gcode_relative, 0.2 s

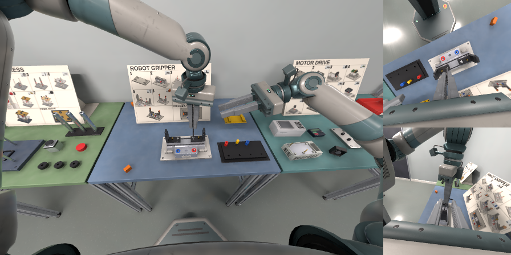R 480 -139 226, 0 94 -34, 100 0 0, 28. L 481 -34 159, 2 0 -100, 28 96 0, 5. Base. Camera 134 -7 524, 67 -4 -74, -6 -100 0

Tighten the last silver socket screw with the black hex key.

T2 G91 G1 X-0.7 Y-1.6 Z-0.1 A-0.1 B-0.2 C-22.6 S4.2
